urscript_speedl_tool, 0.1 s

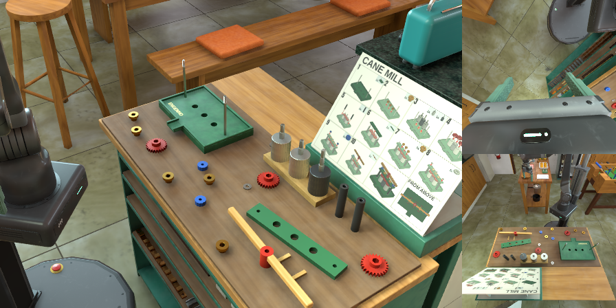R -430 692 634, 0 100 0, 17 0 99, 110. Base. Camera 1019, 0 63 78, 100 -1 0

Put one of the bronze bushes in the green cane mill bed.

speedl(in_tool([-0.004, -0.001, 0.001, 0.00, 0.00, 0.00]), a=5)
rq_move(0)
set_base([0.058, -0.120, 0.36])
